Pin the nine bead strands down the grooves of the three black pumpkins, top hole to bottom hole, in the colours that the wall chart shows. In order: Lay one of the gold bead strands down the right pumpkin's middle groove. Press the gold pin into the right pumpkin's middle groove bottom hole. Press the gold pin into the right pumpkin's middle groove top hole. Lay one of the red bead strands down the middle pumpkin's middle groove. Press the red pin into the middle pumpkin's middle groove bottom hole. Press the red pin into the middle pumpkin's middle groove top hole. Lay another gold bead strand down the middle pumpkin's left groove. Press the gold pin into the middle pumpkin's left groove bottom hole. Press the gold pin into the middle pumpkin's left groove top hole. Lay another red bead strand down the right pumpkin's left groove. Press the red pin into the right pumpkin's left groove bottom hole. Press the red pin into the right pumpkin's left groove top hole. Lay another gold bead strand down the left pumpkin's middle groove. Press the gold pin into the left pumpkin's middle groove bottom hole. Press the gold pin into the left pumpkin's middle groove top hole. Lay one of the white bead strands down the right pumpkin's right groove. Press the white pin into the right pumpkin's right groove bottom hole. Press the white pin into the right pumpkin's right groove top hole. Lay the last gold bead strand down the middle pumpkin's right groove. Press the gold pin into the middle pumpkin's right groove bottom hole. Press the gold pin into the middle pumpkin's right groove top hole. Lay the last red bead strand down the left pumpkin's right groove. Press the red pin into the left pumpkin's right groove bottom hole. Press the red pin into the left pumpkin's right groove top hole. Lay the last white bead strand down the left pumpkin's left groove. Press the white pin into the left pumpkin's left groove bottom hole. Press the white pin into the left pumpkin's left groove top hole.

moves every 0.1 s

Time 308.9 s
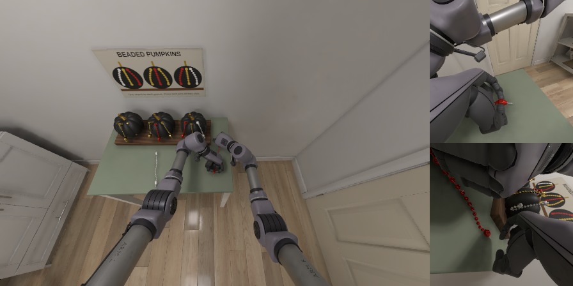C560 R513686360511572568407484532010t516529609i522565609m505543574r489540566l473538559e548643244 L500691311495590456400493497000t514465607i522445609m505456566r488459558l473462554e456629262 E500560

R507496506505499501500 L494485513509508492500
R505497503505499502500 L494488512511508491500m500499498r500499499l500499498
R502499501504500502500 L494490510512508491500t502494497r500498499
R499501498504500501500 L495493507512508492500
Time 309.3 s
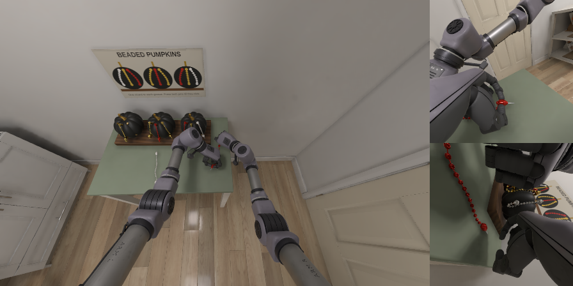C560 R515685361509568573407480530010t516529609i522565609m505543574r489540566l473538559e549643244 L498686317502596471401505509001t514466608i522445609m505455563r488458556l472461551e453630261 E500560

R498501497504500500500 L496495506513508492500
R497500496503500500500 L496496504513507492500
R495500495 L496497502513506492500
R494499495501500500500 L496497502513506492500
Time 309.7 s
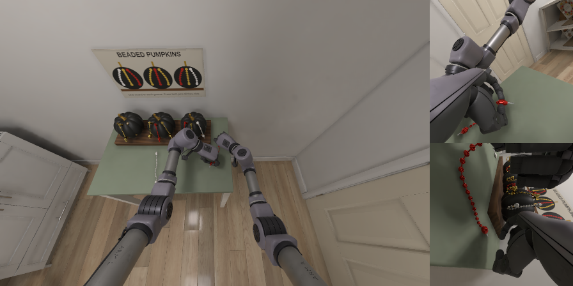C560 R513685360508565576407478529010t516529609i522565609m505543574r489540566l473538559e547645242 L497684319512599490403514521001t514466608i522445609m505455563r488457555l472461551e451634257 E500560

R494499495 L497497501514506492500
R494500495499500500500 L498497501514506492500
R493502494497500500500 L498498500514506492500
R493503494496500499500 L498498500514506492500
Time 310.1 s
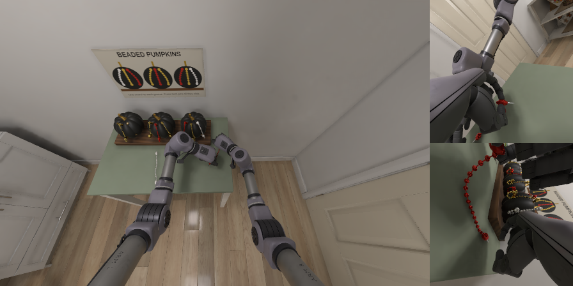C560 R511685357509566575407479530010t516529609i522565609m505543574r489540566l473538559e546646240 L496682321524597510408520534001t514466608i522445609m505455563r488457555l472461551e449639251 E500560

R493505494495500498500 L497499500514505492500
R494507494495501499500 L498500500514505492500
R495508494495501499500 L498501499513505493500
R496508495495500499500 L498501499510504495500
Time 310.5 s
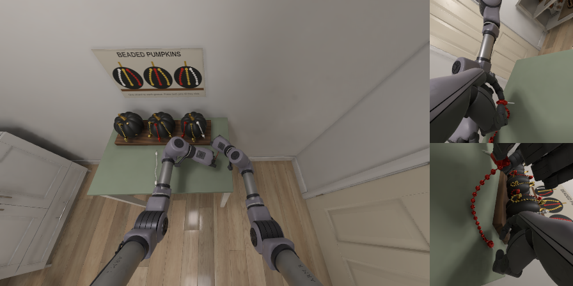C560 R508688355511571570407483532010t516529609i522565609m505543574r489540566l473538559e545646239 L496682321537589527414521546001t514466608i522445609m505455563r488457555l472461551e447643246 E500560

R497505497496500499500 L499502499507502496500
R499502498
R500501499
hold
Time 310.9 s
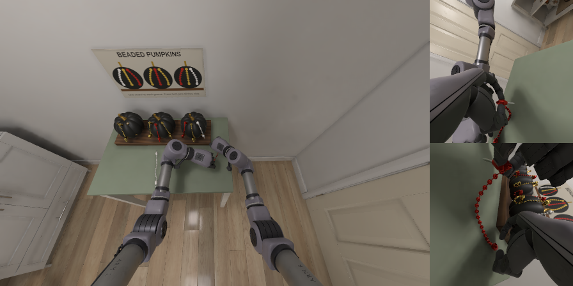C560 R507689353512573567407485533010t516529609i522565609m505543574r489540566l473538559e545646239 L496682321540586532415522548001t514466608i522445609m505455563r488457555l472461551e446644244 E500560

hold
hold
R500502500
R500504500500501499500
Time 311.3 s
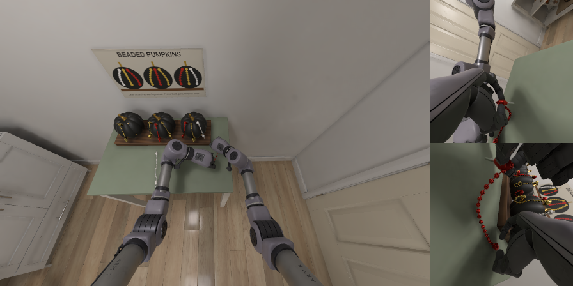C560 R507690353512573567407485533010t516529609i522565609m505543574r489540566l473538559e545646239 L496682321540586532415522548001t514466608i522445609m505455563r488457555l472461551e446644244 E500560

R500505500
R500506500
R500506500
R500505500
